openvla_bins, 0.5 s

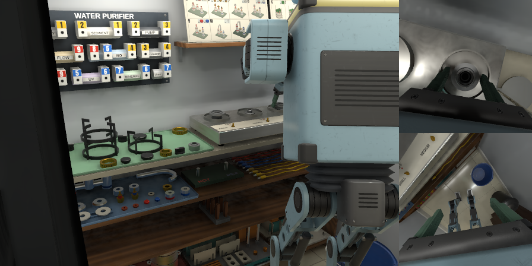R 546 -199 1313, -1 94 33, 100 2 -2, 110. L 409 -147 1695, -17 79 59, 89 -14 44, 71. Base. Camera 1287, 1 -95 -33

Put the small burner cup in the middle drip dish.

128 128 128 128 128 128 255 114 109 114 128 125 126 164 128 128 128
